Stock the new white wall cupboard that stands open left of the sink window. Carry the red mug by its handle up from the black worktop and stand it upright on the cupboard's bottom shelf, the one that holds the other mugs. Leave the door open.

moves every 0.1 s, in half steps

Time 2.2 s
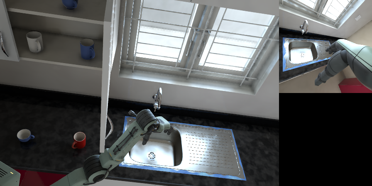C544 R546748429500600500575500566115t519487648i527625649m505626650r484626645e479758385

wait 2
Ri501500500m501500500r500488501
Ri502500500m502500500r500451492
Ri503500500m502500500r502430465
Rm502500500r503439438
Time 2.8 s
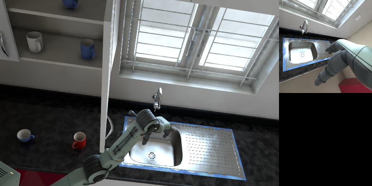C544 R546748429500600500575500566115t519487648i529625649m507626650r483577636e479758385

Rr504471444
hold
hold
R502502502i500499500
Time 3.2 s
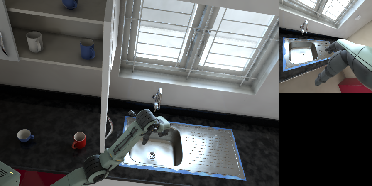C544 R546748429500600500575500566115t519487647i530625649m508626650r487548581e479758385

R511514513506504498500t500504501i500494501m500496500r500500499
R520528529512506497500t500507501i500491501m500493500
R529546544516510497500t500510501i500489500m500490500
R530558552520514495500t500510500i500489500m500489500
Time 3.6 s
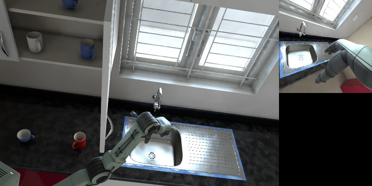C544 R551753435502600508578493562104t520494649i530615650m508619650r487548580e483768388

R515564549522514495500t500510500i500490500m500489500
R503564544522514497500t500511500i501490500m500489500
R499562540520514499500t500511500i500489500m500489500
R490564535520514499500t500511500i500489500m500489500
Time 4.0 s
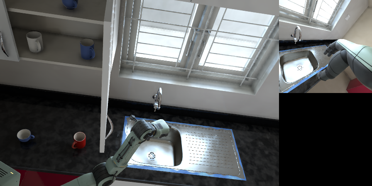C544 R553767446507597523584481551077t520507649i531602650m508605650r487548580e488793395

R480568527520514499500t500511500i500489500m500489500
R474570524518514499500t500510500i500489500m500489500
R469572518518514501500t500510500i500489500m500489500
R463576511520514501500t500509500i500495500m500489500
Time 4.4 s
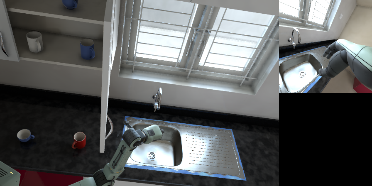C544 R547783452512592537589473537050t520520649i531588650m508591650r487548580e486819399

R456580507520516501500t500509500i500495500m500495500
R448584503520516503500t500503500m500495500
R442586502520516503500t500503500
R436586500520516503500i500498500m500498500
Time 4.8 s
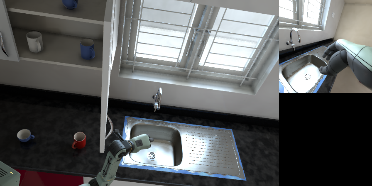C544 R536801453518584551592468521037t520527649i531583650m508584650r487548580e478846401

R430584501520516505500t500509499i500495499m500496499r500500498
R424584503522516507500t500502500i500499500m501500500r499500500
R416586508522518507500i500501500
R409584512523518509500r500500501
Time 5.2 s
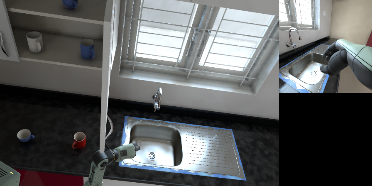C544 R519819454524574562595468502032t520531649i531581650m508582650r486548579e461871401

R403580519521518509500m500501500
R401576523519518509500
R397570525517518511500
R397564523515520511500
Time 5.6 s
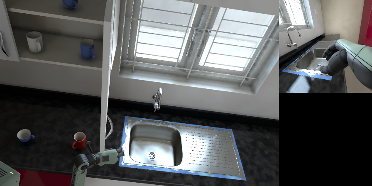C544 R497835458529565570596476484034t520530649i531582650m509583650r487548580e436890399

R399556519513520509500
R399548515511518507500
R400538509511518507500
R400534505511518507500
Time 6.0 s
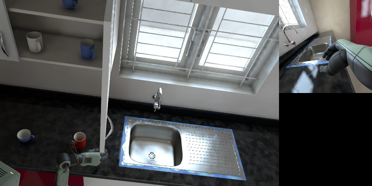C544 R475845461536560572593484467034t520530649i531583650m509583650r487548580e414899396

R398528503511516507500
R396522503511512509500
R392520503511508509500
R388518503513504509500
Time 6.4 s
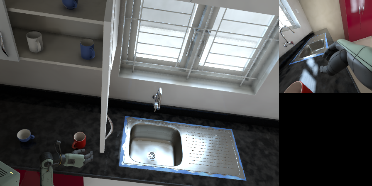C544 R452850460540555574590492457034t520530649i531583650m509583650r487548580e399902392

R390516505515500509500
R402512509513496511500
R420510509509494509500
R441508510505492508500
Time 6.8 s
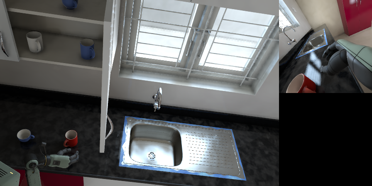C544 R430853461536549579590503457034t520530649i531582650m509583650r487548580e389904388

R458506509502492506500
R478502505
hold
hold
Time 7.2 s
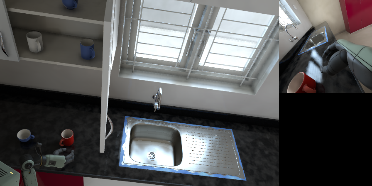C544 R425853462532549581592506460034t520530649i531583650m509583650r487548580e387904388

hold
R485502509500496500500
R467504518500492498500
R449504521498486498500
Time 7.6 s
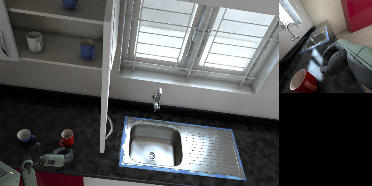C544 R421854464530549582593505463034t520530649i531583650m509583650r487548580e386904388

R439504520498480500500
R439502516500478500500
R443502512500480500500
R458500503502482502500
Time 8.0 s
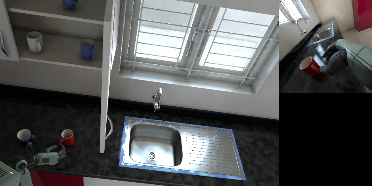C544 R407855468518550585597504477034t520530649i531583650m509583650r487548580e382904386

R475498492502486502500
R489498491500492502500
hold
hold
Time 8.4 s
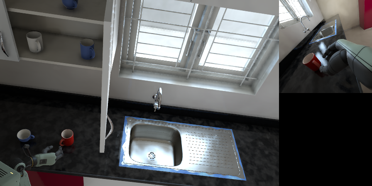C544 R403854467512549586598506484034t520529649i531583650m509583650r487548580e382904384

hold
R500500500
R500506506
R503518518
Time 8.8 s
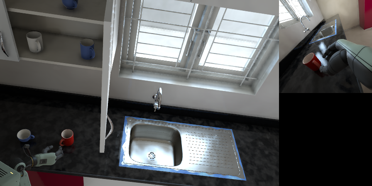C544 R403855467512549586598506483034t520529649i531583650m509583650r487548580e382905384

R506528528
R506532534
R507530538
R507526542
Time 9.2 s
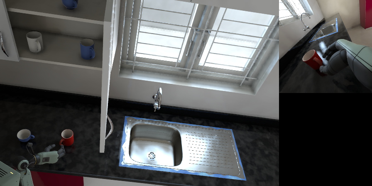C544 R405861475512549586598506483034t520529649i531583650m509583650r487548580e385906382

R505520538
R504514530
R503508520
R503502508
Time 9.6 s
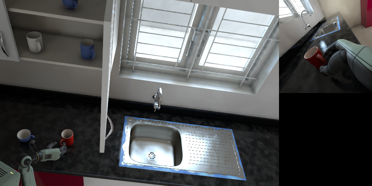C544 R406865482512549586598506483034t520529649i531583650m509583650r487548580e386905384

hold
Rt500502500i500498500m500498500
Rt500506500i500495500m500495500
hold
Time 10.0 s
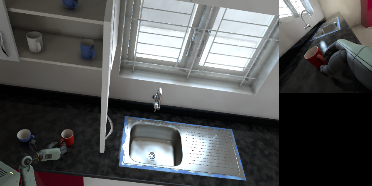C544 R406865482512549586598506484028t520533649i531579650m509580650r487548580e386905384

Rt500505500i500495500m500495500
Rt500504500i500495500m500495500
Rt500504500i500495500m500495500
Rt500504500i500495500m499500500
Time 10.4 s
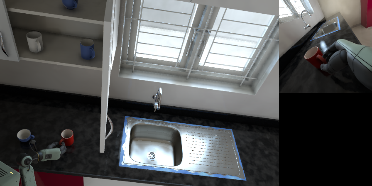C544 R406865482512549586598506483017t520538649i531573650m509575650r487548580e386905384

Rt500505500i500495500m500502500
Rt500505500i500495500
Rt500505500i500494500m500501500
Rt500505500i500499500
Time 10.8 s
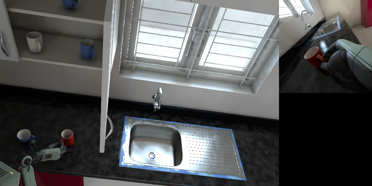C544 R406865482512549586598506483012t520542649i531569651m508577650r487548580e386905384

Rt500508497i499495498m500496498r500500499
Rt502523491i498488495m499488496r500500497
Rt504535483i496480491m499482492r500500496
R500498500t505537481i496479490m499483492
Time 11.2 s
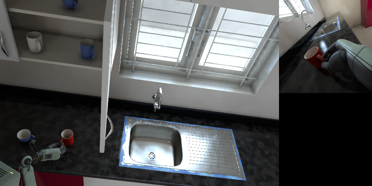C544 R406865482512549586598506483006t520546648i531568650m508574649r487548576e386905384

R500490500i496479491m499483492r500500497
R500478500t505536482r500500497
R500464500r500500497
R500456498r500501497
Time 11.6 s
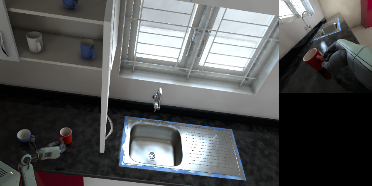C544 R406860482512550586598506483005t519546648i533568650m508574648r487548573e385904387

R500458498r500501497
R500464500
R500478500r500501497
hold
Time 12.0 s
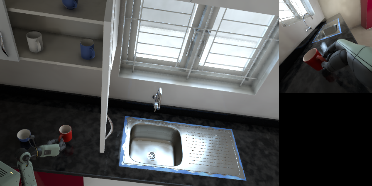C544 R406854482511550586598506483005t519546648i533568650m508574648r487550569e383901393

R500498498504500500500
Rt506536482r500501498
R500498500502500498500
hold
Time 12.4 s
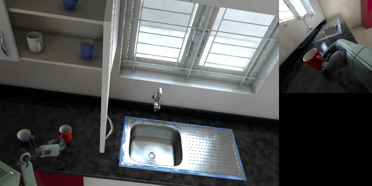C544 R406854482512549586598506484005t519546648i533568650m508574648r487551567e383901393

Ri494479490r500501500
R500492498e500492500
R500480498e500480500
R500468498e500468500
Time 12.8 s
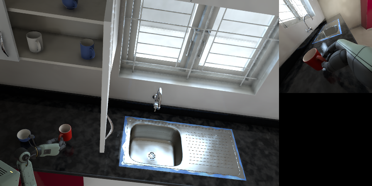C544 R406851482512549586598506483005t519546648i533567650m508573648r487552567e383899393

R500458498e498460504
R500450500e497456510
R500454500e498458506
R500460498e500460500
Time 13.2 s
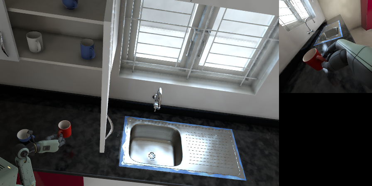C544 R406841482512549586598506483005t519546648i533567649m508573648r487552567e382890395

R500464498e502462496
R500462498e502462498
R500460500e500460502
R500460500t507536482i493479490e500462500
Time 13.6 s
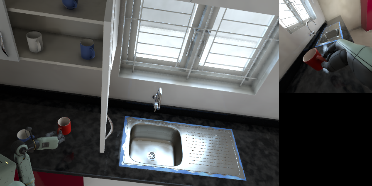C544 R406832482512549586598506483005t519546648i533567649m508573648r487552567e382882395

R502462498e500462500
R502464498e502464498
R500464500i502479491m500487495e502464498
R500462500t499536482m501492498e500462498
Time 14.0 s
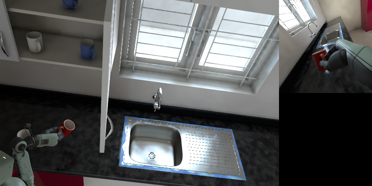C544 R406824482512549586598506483000t529547648i524567649m507566645r487552567e382874395

R500460498e500460500
R500462498t494535482i501479491m500494499e500462498
R500468498e502464494
R500476498t493535482e503470488
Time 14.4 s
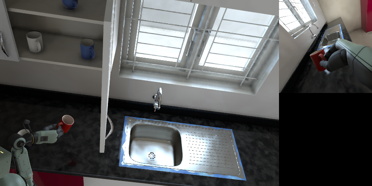C544 R406817482512549587598506483001t528547648i526567649m508568646r487552567e382865394

Re505484490
Rt493535482m499492497
R500498500
Rt493535482m500490497
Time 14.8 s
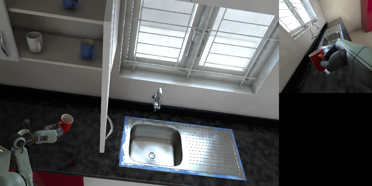C544 R406816482512549587598506483002t525547648i526567649m507570647r487552567e383864393

hold
R500494500t493534482
R498478506502502500500
R497456512502504502500t499526487i500479491m498489494
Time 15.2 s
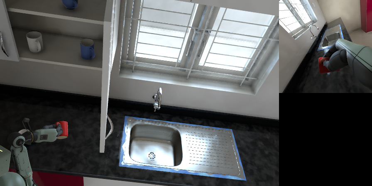C544 R406813483513548587598506482000t517555644i526565649m508566646r487552567e382863395

R493432522504506502500t508527486i500481492
R492416529504508500500t508527486
R490402531502508500500
R490392531502508500500
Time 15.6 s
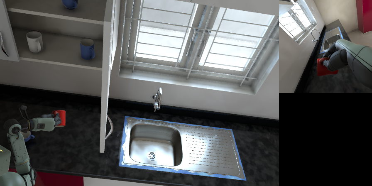C544 R404794490517547587597507477000t518556644i528565649m507565646r487552567e375850412

R490382527504508498500
R489378521506508496500
R489376513506508496500m500490495
R490376507506510496500
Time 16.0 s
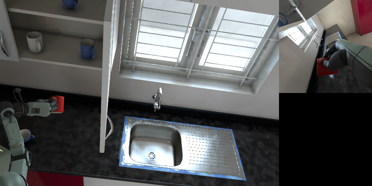C544 R402767494524544586595506470000t518556644i529565649m507565646r487552567e367829429

R490376499504510494500
R489378491504508494500
R491378485504508496500
R493378480504508498500i498482493
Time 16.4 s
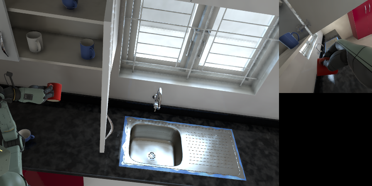C544 R400739492532542585593503463000t518556644i529565649m507565646r487552567e359806438

R493376482502508498500
R495376486502506498500t506527486
R498380502m500489495
R501384520502500500500i496483493
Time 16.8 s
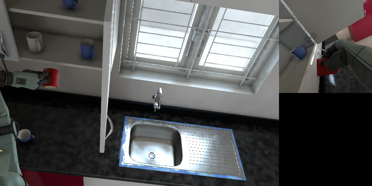C544 R399712491536542584591503460000t518557644i531564650m508565646r487552567e355780443

R505396544502498502500
R508416566500492502500t506528485m499488494
R513444579500486502500i497482492
R516470583498484504500i497481492
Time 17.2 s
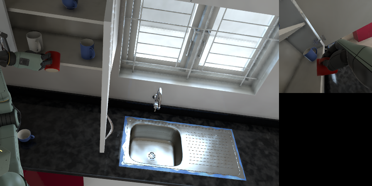C544 R401697506530544585593504465000t519557644i531564650m509565646r487552567e361758445

R515492581498482506500i496482492
R517506573498482506500i495483493m498487494
R516514561500484504500
R513516549502486502500i496482492
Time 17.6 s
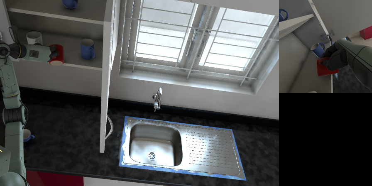C544 R404696520519546587597508475000t520556645i533564650m509564645r487552567e370752447

R511526545500486500500i495483492m498489495
R511532549500488500500m498490497
R507534546i494481491m499492498
hold
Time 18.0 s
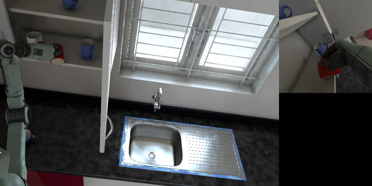C544 R406696524515546588598507480000t521556645i534563650m508561641r487552567e374752448

hold
Rm499494501
hold
R501522522
